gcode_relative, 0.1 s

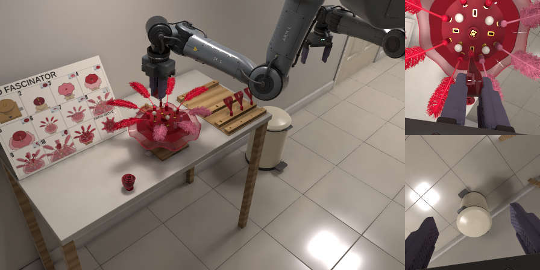R 509 -125 962, 0 0 -100, 0 100 0, 94. L 183 620 1062, -2 3 -100, -69 -72 -1, 19. Base. Camera -804 737 1703, 75 -21 -63, -23 -97 5

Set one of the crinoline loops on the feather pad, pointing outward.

T2 G91 G1 X-2.1 Y2.5 Z-11.4 A-1.6 B0.6 C1.3 S17.3
